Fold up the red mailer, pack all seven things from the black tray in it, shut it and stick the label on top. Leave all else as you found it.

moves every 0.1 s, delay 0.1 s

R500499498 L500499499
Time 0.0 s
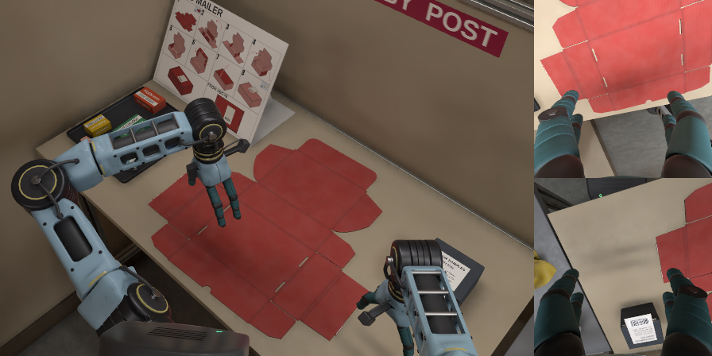C549 R558742363500600500446500584112t519434631i519566631m481566631r481434631e552670288 L473736436500600500553500416112t519566631i519434631m481434631r481566631e405689401

R500497498 L500497498
R500492499e500494501 L500492498e501493501
R499484499e500485502 L499484498e500485500
R499476498e500477502 L499476499e500477501
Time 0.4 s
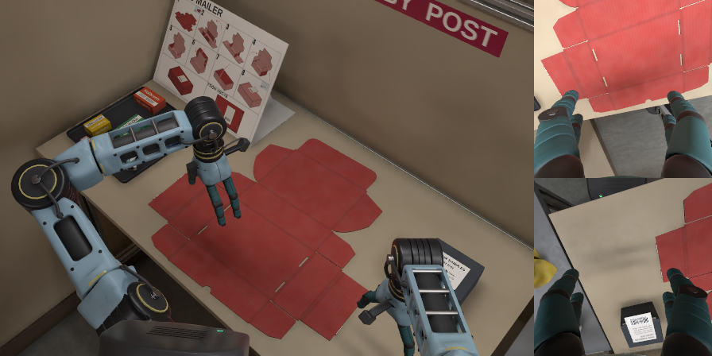C549 R558740363500600500446500584112t519434631i519566631m481566631r481434631e552669288 L473735436500600500554500416112t519566631i519434631m481434631r481566631e405689401

R499470498e499473501 L499469499e501474501
R500468498e499473501 L500467499e502474501
R500470499e499475501 L500470498e501475501
R500474499e500476501 L500474498e501476501
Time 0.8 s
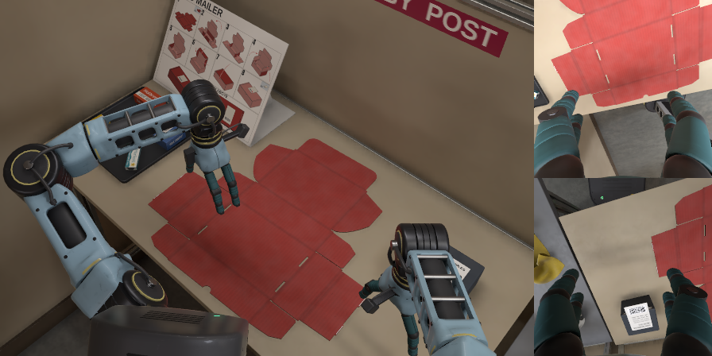C549 R558730363500600500446500584112t519434631i519566631m481566631r481434631e552660288 L473724436500600500554500416112t519566631i519434631m481434631r481566631e405680401

R500474499e500476501 L500474498e501476501
R500474498e500475501 L500473499e501476501
R500474498e500475501 L499473499e501475501
R500473498e500475501 L499473498e500475501
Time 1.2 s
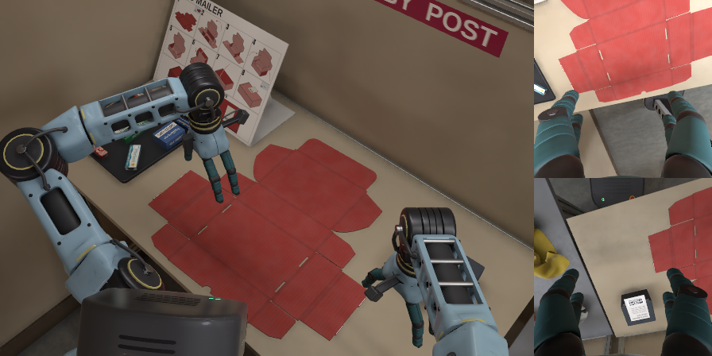C549 R558720363500600500446500584112t519434631i519566631m481566631r481434631e552651288 L473715436500600500554500416112t519566631i519434631m481434631r481566631e405671401

R499474499e500475502 L499474498e500474500
R499478499e500476502 L500478498e500474500
R499486498e500483502 L500485499e500480500
R500494498
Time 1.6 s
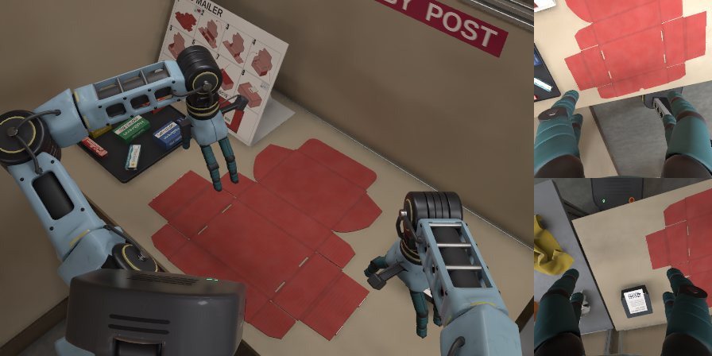C549 R558712364500600500446500584112t519434631i519566631m481566631r481434631e552641288 L473706436500600500554500416112t519566631i519434631m481434631r481566631e405661401

hold
hold
hold
hold
B499502501
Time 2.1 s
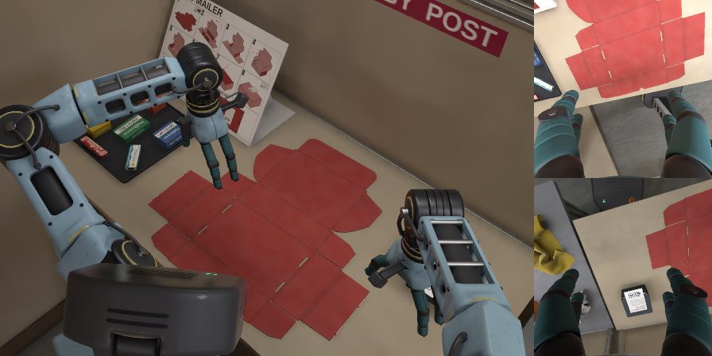C549 R558711363500600500446500584112t519434631i519566631m481566631r481434631e552639289 L473706436500600500554500416112t519566631i519434631m481434631r481566631e405658401

B497507503
B495515507
L497500500 B491524511
B488532514
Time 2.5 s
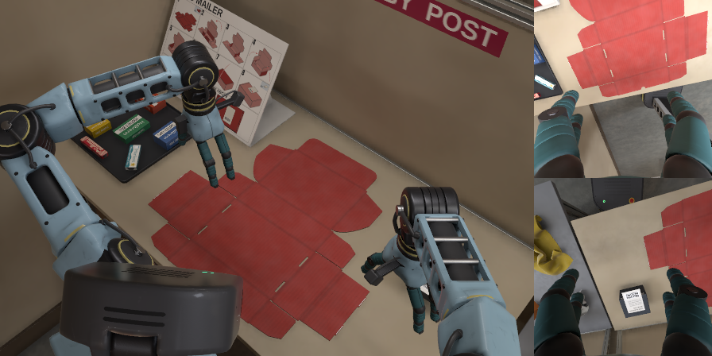C549 R555711366500600500446500584112t519434631i519566631m481566631r481434631e550639291 L469705438500600500554500416112t519566631i519434631m481434631r481566631e401658402

B485539517
B482546520
R499499499 B480551523
B479555524
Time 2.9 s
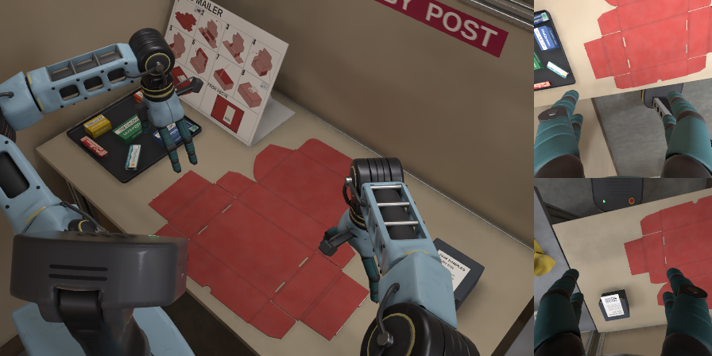C549 R537711381500600500441500581112t519434631i519566631m481566631r481434631e536639306 L448705448500600500558500419112t519566631i519434631m481434631r481566631e382658409

B478557526
B477559526
B477559527
B477558526
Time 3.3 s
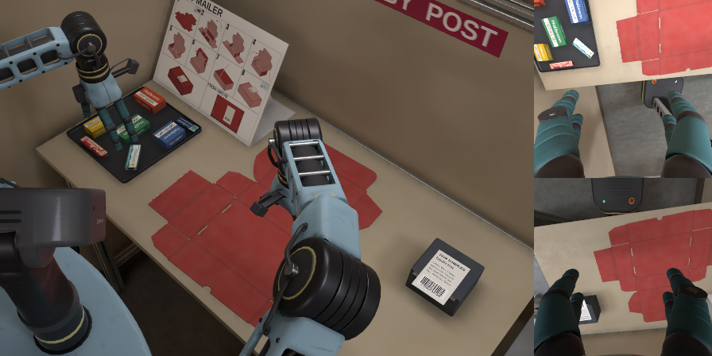C549 R509711401500600500436500576112t519434631i519566631m481566631r481434631e513639326 L415706462500600500564500423112t519566631i519434631m481434631r481566631e352658417

B478555525
B480551523
B482546521
B484540518
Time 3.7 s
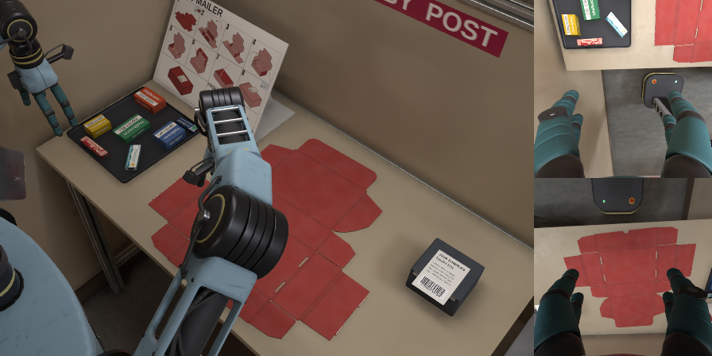C549 R480711419500600500430500571112t519434631i519566631m481566631r481434631e490639344 L381706472500600500570500428112t519566631i519434631m481434631r481566631e323658423

B487533514
B491526511
B494517508
B497508504
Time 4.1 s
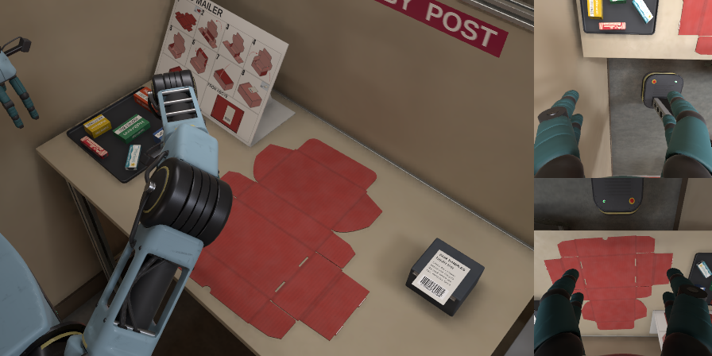C549 R463711428500600500427500569112t519434631i519566631m481566631r481434631e475639354 L362706477500600500573500431112t519566631i519434631m481434631r481566631e304659426

hold
hold
hold
hold
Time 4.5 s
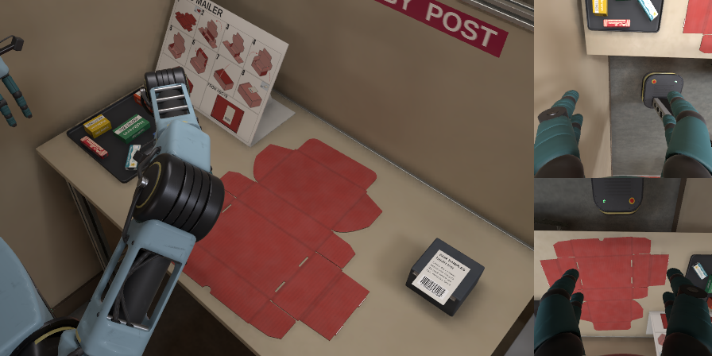C549 R459711430500600500426500568112t519434631i519566631m481566631r481434631e473639356 L358705478500600500573500432112t519566631i519434631m481434631r481566631e302659427

hold
hold
hold
hold
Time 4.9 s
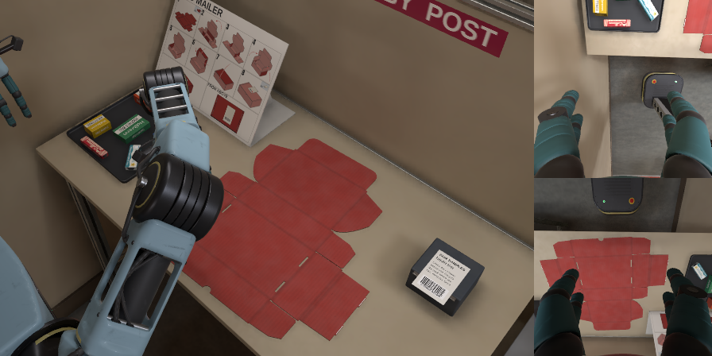C549 R459711430500600500426500568112t519434631i519566631m481566631r481434631e473639356 L357706478500600500573500432112t519566631i519434631m481434631r481566631e302658426

L501499498
L504501498500498498500
L512503498498495493500
L524506497496490487500
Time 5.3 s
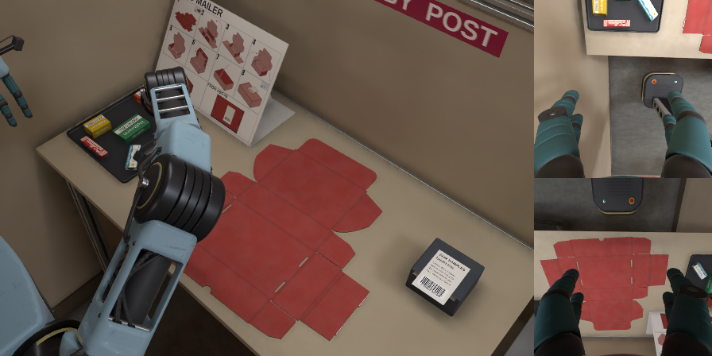C549 R459711430500600500426500568112t519434631i519566631m481566631r481434631e473639356 L358706478501600500574499433112t519566631i519434631m481434631r481566631e302659427

L538507496493484481500
L552507495489476475500
L565504494484469469500
L575497494476462465500
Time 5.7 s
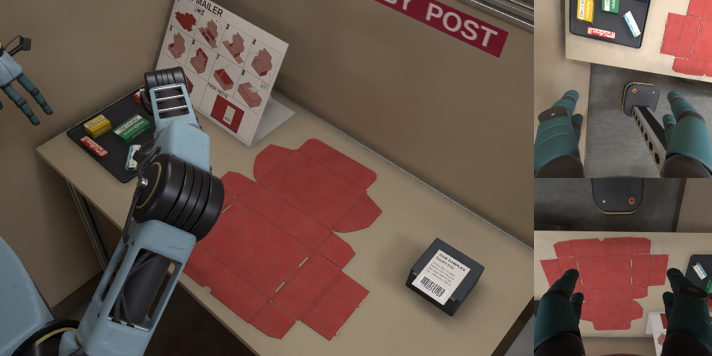C549 R459711430500600500426500568112t519434631i519566631m481566631r481434631e473639356 L370708477521598494582479448112t519566631i519434631m481434631r481566631e302662429

L581488497467456462500
L584478502456451460500
L583469510445446459500
L577463521432444459500
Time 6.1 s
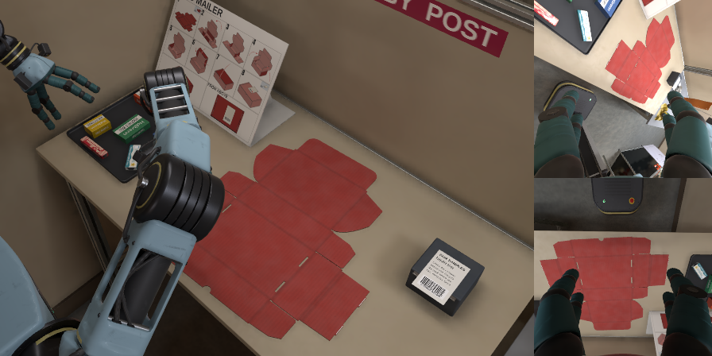C549 R459711430500600500426500568112t519434631i519566631m481566631r481434631e473639356 L399705476566574484575435507112t519566631i519434631m481434631r481566631e305670435

L567463535420443460500
L554470549409445461500
L542486560400447462500e521530517
L530509566394450462500
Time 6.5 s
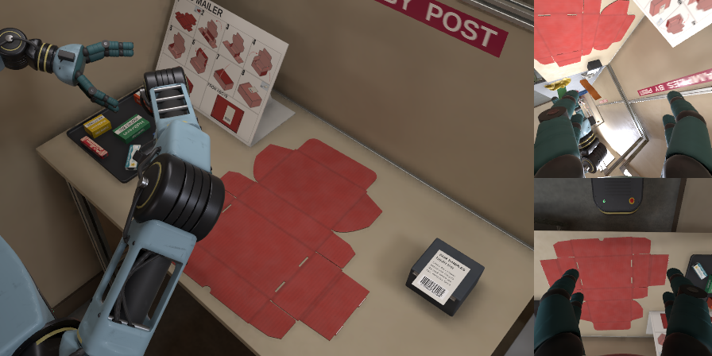C549 R459711430500600500426500568112t519434631i519566631m481566631r481434631e473639356 L425692487597522498510467594112t519566631i519434631m481434631r481566631e311680441

L521536564390451463500
L514564554389452464500
L509588536391451467500e532529513
L507606513395449472500e534529511
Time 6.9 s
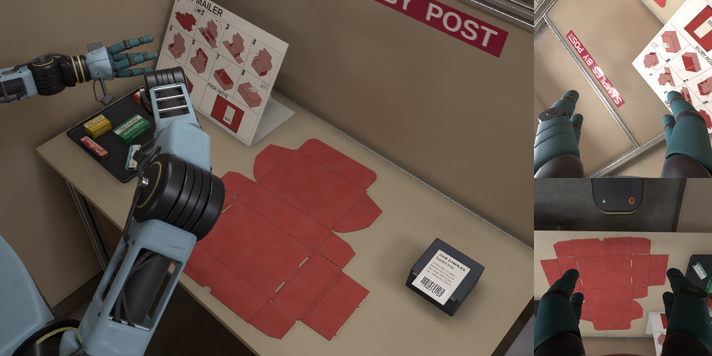C549 R459711430500600500426500568112t519434631i519566631m481566631r481434631e473639356 L434700511590507543473586542112t519566631i519434631m481434631r481566631e320690446

L508609489401448477500e537526510
L516600469410449481500e544526510
L534576459422453484500e555523510
L553543459438460485500e565517510
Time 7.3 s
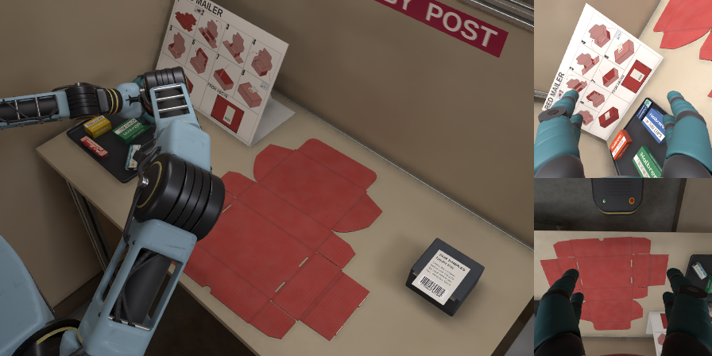C549 R459711430500600500426500568112t519434631i519566631m481566631r481434631e473639356 L437739512565552556514564425112t519566631i519434631m481434631r481566631e332699449

L565516462452467487500e569509508
L566499464463473489500e566502504
L559491465470478492500e559498500
R499499498 L550489467476482494500e551495498
